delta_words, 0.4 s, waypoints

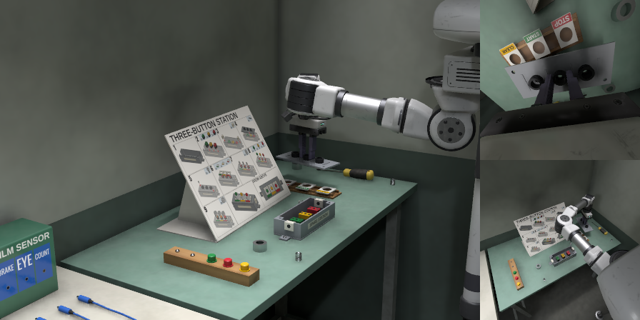R 204 576 2045, -1 100 0, -72 0 69, 26. Camera 675, 0 28 96, 100 1 0

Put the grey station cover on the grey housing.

R left 10 up 10 near 120 cw 28 close 18
